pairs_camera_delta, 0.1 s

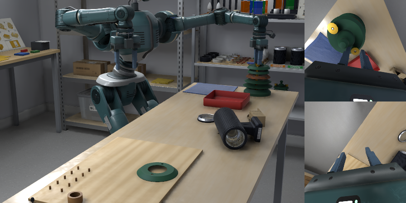R -105 -143 1672, 1 96 26, 90 -12 41, 60. L 550 -207 2159, 0 97 26, 21 25 -94, 30. Base. Camera 1311, -1 -96 -27

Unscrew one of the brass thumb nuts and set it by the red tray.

R: position x=+0 y=+0 z=+0 | L: position x=+0 y=+1 z=+0 rotation rx=+0.3 ry=+28.0 rz=+7.3 | base forward=+0 left=+0 turn_left=+0.0
